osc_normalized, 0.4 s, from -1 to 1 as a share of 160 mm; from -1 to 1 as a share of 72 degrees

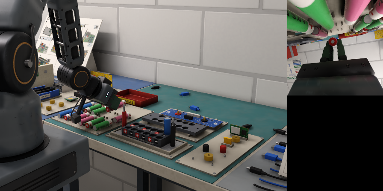R 512 115 859, 78 -7 -62, 10 99 2, 15. Base. Camera -319 -603 1213, 78 56 -29, 58 -81 -1

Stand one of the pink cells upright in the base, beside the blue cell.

[0.164, -0.270, 0.266, 0.254, -0.124, -0.372, 0.99, 0.000, 0.000, 0.000]
